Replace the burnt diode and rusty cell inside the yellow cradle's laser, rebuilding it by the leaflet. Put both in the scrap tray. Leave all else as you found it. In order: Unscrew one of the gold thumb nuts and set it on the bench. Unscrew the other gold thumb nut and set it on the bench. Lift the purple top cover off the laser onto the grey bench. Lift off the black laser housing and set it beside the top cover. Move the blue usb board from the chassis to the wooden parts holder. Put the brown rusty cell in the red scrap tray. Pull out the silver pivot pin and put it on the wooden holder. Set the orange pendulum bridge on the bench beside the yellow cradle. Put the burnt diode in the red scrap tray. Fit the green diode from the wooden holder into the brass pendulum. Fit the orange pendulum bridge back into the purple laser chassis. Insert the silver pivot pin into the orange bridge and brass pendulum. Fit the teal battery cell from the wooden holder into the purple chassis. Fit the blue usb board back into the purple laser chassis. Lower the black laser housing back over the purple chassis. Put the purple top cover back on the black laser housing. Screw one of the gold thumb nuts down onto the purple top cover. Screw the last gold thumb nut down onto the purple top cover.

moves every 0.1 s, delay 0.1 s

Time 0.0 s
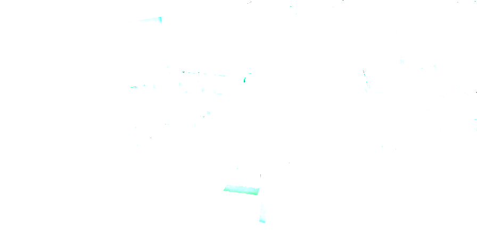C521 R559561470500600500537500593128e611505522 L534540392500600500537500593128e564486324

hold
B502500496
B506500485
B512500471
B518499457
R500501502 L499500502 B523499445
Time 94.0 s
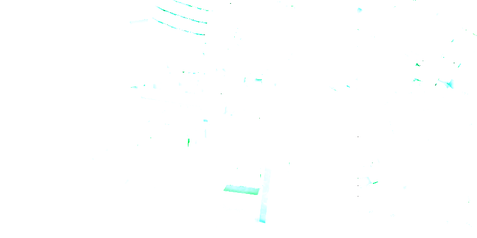C521 R576561526500600500578500562128e648505546 L518580452500600500482500598025e499511379

L500500500
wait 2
L500503500
L500506499
L500511499
L500514500
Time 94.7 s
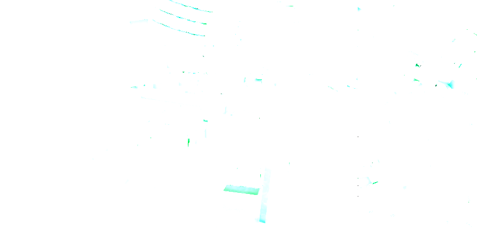C521 R576561526500600500578500562128e648505546 L518582452500600500482500598025e499512379

L500511500
L500506500500500500487
L500503500
hold
hold
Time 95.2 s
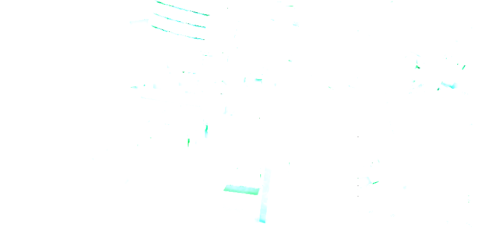C521 R576561526500600500578500562128e648505546 L518586452500600500482500598025e499513379

hold
hold
L500499500
L500496500
L500491500
L500483500e503491498
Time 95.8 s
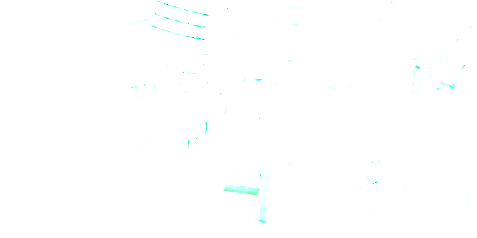C521 R576561526500600500578500562128e648505546 L518585452500600500482500598017e499513379

L500475500
L500468500
L500465500
L500464500
L499464499
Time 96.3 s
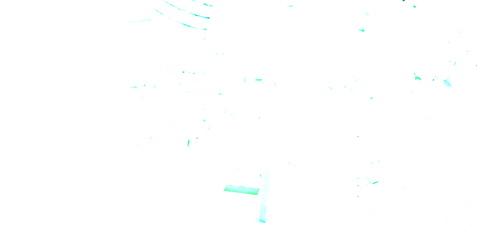C521 R576561526500600500578500562128e648505545 L518569452500600500482500598017e500508379

L496469495
L492477489
L485489479
L477500470e504519471
L471509462
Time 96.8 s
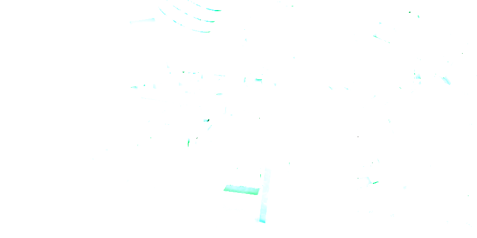C521 R576561526500600500578500562128e648505545 L512557445500600500482500598017e502508374

L469514458
L469517457
L470516459
L478512471
L488507484
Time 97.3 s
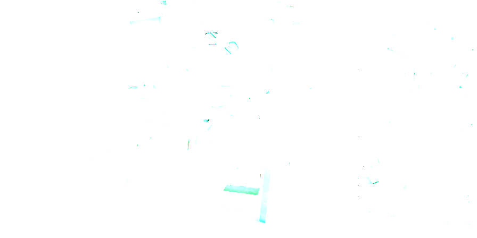C521 R576561525500600500578500562128e648505546 L496565423501600501482499598017e507527356

L492504490
L493504491
L492504490
Re500501500 L492504490e505503493
L493504490
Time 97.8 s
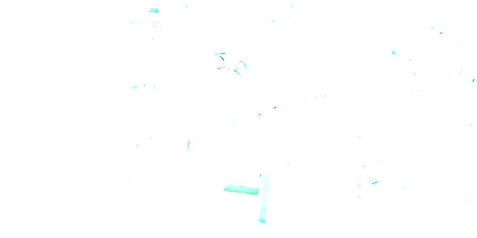C521 R576561526500600500578500562128e648505546 L492567417500600500482500598017e510532352

L493504490
L489505486
L480511474
L473517464
L473519464e517508483
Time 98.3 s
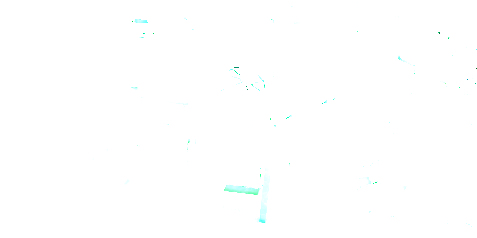C521 R576561526500600500578500562128e648505546 L484571407501600500482500598017e514536348

L478519470e514502487
L486517480e511501490
L492514490
L496509496
L500504499
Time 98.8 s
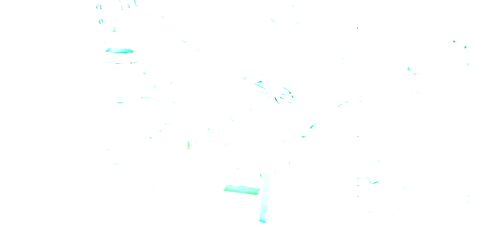C521 R576561526500600500578500562128e648505546 L475581395500600500482500598017e520538341

L501501500
hold
hold
L500504500
L500509500
L500515500
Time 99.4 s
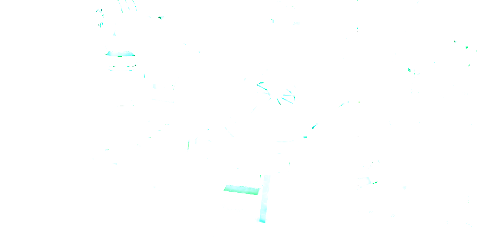C521 R576561526500600500578500562128e648505546 L475582395500600500482500598017e521538341

L500519500
L500515500
L500508501501500500510
L500504500500500500508
hold
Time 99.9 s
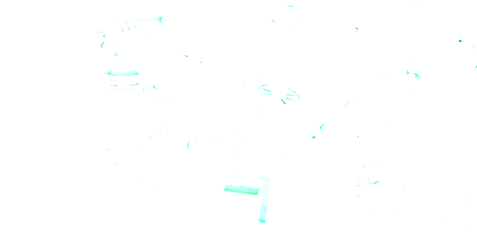C521 R576561526500600500578500562128e648505546 L475590395500600500482500598017e523539339

hold
L500499500
L501496500
L500491501
L500483501
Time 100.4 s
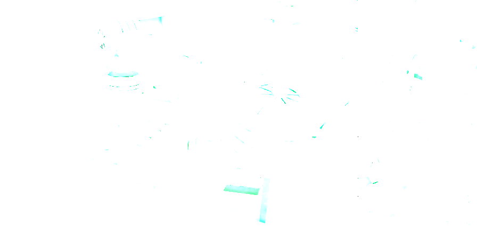C521 R576561526500600500578500562128e648505546 L475589395500600500482500598025e523539339

L501477501500501500496
L504475505500507500500
L508475511500514500500
L513481519500525500500
L518487526500535500500
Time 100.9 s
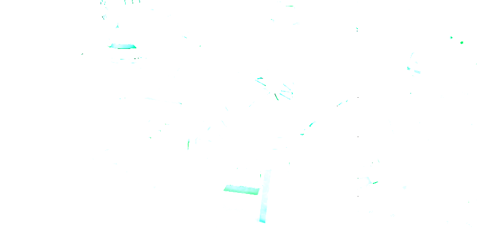C521 R576561526500600500578500562128e648505546 L477577397500600500493500600021e520537342

L522492531500541500500e487496514
L524494534500544500500
L525494535500546500500
L525494536500546499500
L524495536500546499500
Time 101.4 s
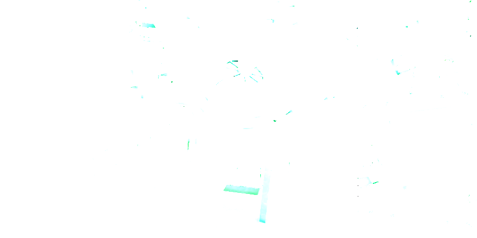C521 R576561526500600500578500562128e648505546 L489572414499600500566501575021e512533349

L524495535500546500500
L525494535500546500500
L525495534500545499500
L521500530500540499500
L517505526501534499500e491491521
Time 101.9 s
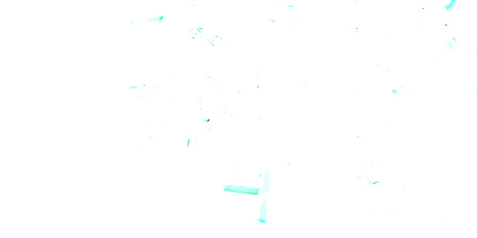C521 R576561526500600500578500562128e648505546 L503569434500600499600500496021e503526363

L512512518501523499500e495495511
L507516510501513500500e498500505
L503516504e500503499
L501513501501501500500
L500508499
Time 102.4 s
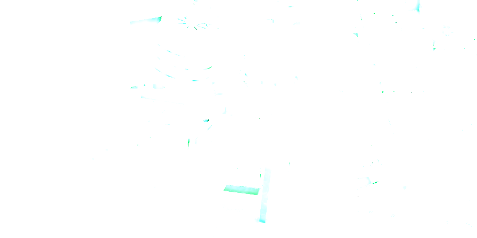C521 R576561526500600500578500562128e648505546 L509575443500600500591500459021e500524370

L500504500500500500500
L500502500
hold
hold
hold
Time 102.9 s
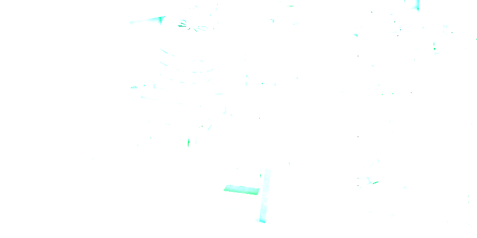C521 R576561526500600500578500562128e648505546 L509578442500600500591500458021e500525369

L499502500
L499504500
L500507499
L500509499
L500507500
L500504500500500500488
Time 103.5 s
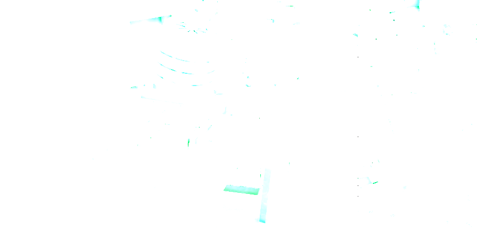C521 R576561526500600500578500562128e648505546 L509581442500600500591500459021e500526369

L500502500
hold
hold
hold
hold
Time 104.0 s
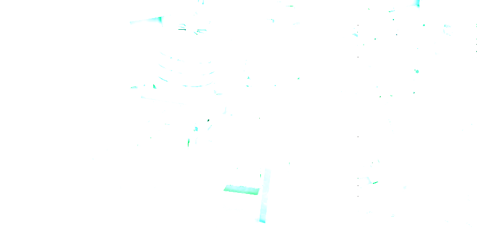C521 R576561526500600500578500562128e648505546 L509582442500600500591500459012e500526368

L500499500500500500497
L500496500
L500491500
L500483500
L500475500
L500468500
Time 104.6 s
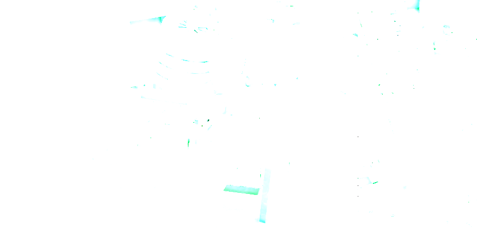C521 R576561526500600500578500562128e648505546 L509576442500600500591500459012e500525369

L500466501
L499471507
L498479515
L497492528e494486526
L496503539
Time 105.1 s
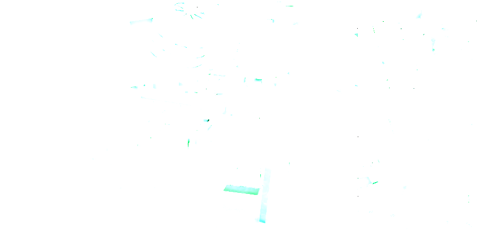C521 R576561526500600500578500562128e648505546 L508561447500600500591500458012e498520375

L494511547
L493517551
L493519552
L493519553e500498546
L493519553e503499547
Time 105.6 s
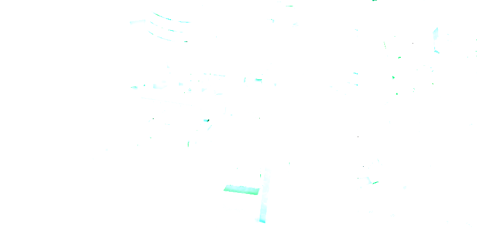C521 R576561526500600500578500562128e648506546 L505569474500600499591499459012e495516399

L493518554e506502547
L493519554e509505548
L493519552e512507547
L494518547e514508543
L495516541e515509537
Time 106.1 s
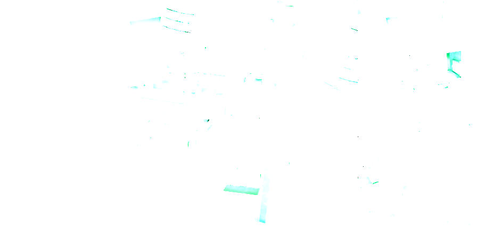C521 R576561526500600500578500562128e648505546 L502579503501600499591499459012e500517426

L496515529e512507526
L497514517
L498511507
L499509502
L499506501
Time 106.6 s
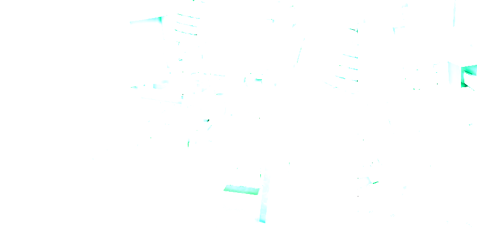C521 R576561526500600500578500563128e648505546 L501586514500600499591500459012e506521439

L499504500
hold
hold
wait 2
L500501499
L500503499
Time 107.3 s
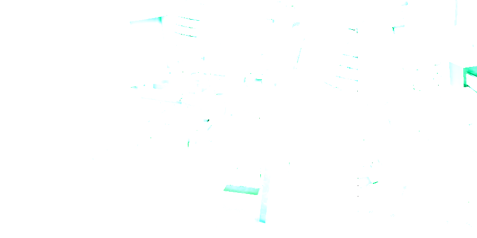C521 R576561526500600500578500562128e648505546 L500588514500600500591500459012e505522439

L500505500
L500505500
L500506500
L500506500
L500506500
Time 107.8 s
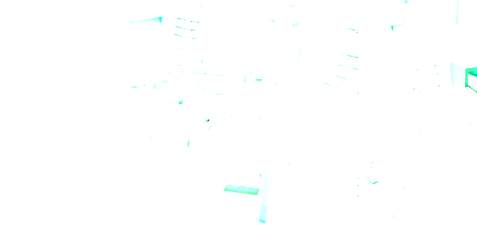C521 R576561526500600500578500562128e648505546 L500590514500600500591500459012e505523439

L500505500
L500505500
L500505500
L500504500
hold
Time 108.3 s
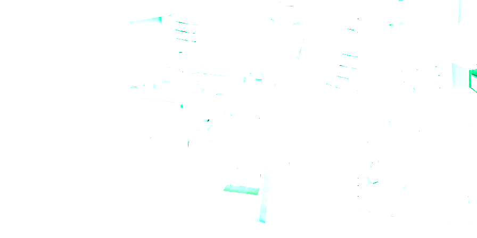C521 R576561526500600500578500562128e648505546 L500593514500600500591500458012e505525439

hold
L500500500500500500509
hold
hold
hold
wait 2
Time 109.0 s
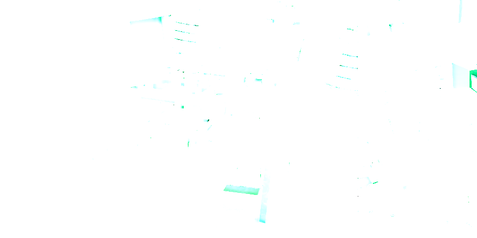C521 R576561526500600500578500562128e648505546 L500593514500600500591500458021e505525439

L500498500
L500495500
L500488499
L500480498
L501475493500500500506
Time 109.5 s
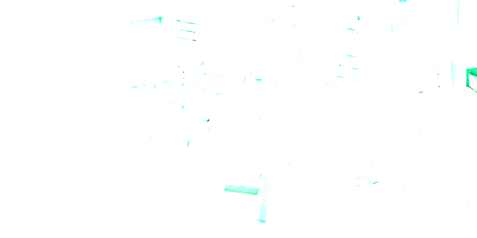C521 R576561526500600500578500562128e648505546 L500590514500600500591500459021e505524439

L503474483
L504477472e489486472
L505482460e485489459
L506485451e485492454
L506487447
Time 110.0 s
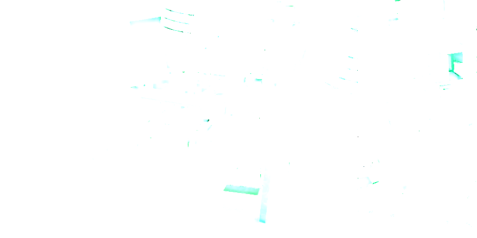C521 R576561526500600500578500562128e648505546 L502577499499600501591501458027e500517426

L507488445
L507488445
L507488444
L507488445
L507488446e505502451
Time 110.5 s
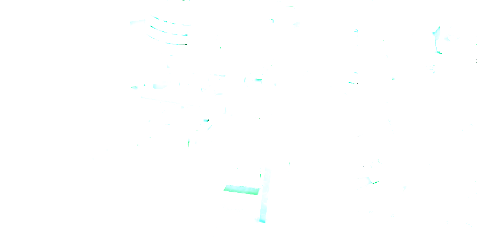C521 R576561526500600500578500562128e648506546 L506570468499600501591501459027e495517398

L507490447
L506496454
L504506465
L503515477
L502522488
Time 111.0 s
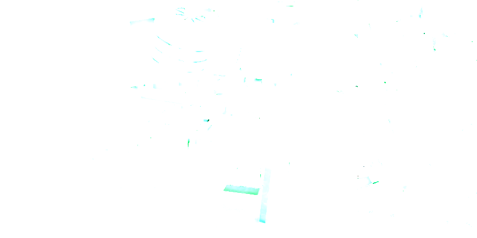C521 R576561526500600500578500562128e648506546 L509569444500600501591501459027e499521374

L501523496
L500519499
L500513500
L499507500
L499503500
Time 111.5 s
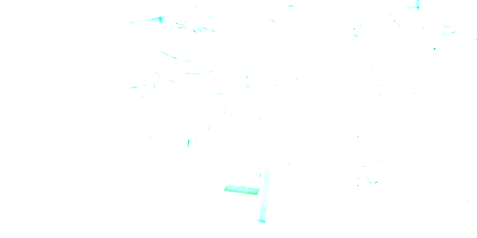C521 R576561526500600500578500562128e648506546 L509579442500600500591500458027e500525369

hold
hold
L500502500
L500505500
L500508500
L500509500
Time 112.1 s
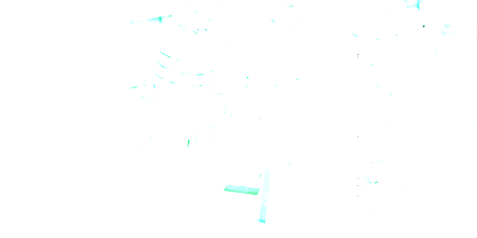C521 R576561526500600500578500562128e648506546 L509580442500600500591500459027e500526369

L501507500
L500504500
hold
hold
L500500500500500500483
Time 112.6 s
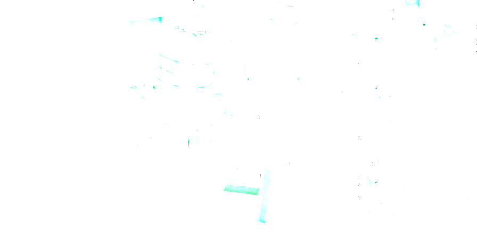C521 R576561526500600500578500562128e648506546 L509584442500600500591500458027e500527369

hold
hold
hold
hold
L500496500
L501491500
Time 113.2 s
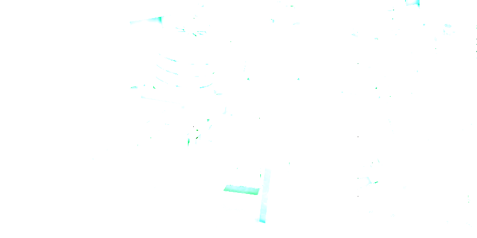C521 R576561526500600500578500562128e648506546 L509584442500600500591500459017e500527369

L500483500
L500475500
L499470500
L498470501
L492482504e498492506
